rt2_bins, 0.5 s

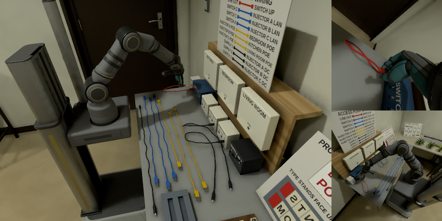R 506 257 835, 12 -5 -99, 37 93 -1, 9, tips 13 28 104, 19 50 106, 5 50 105. Base. Camera 257 -866 1455, 10 81 -58, 98 -17 -7

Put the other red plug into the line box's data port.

0 146 169 106 128 128 182 255 127 128 128 128 128 128 128 128 128 128 128 128
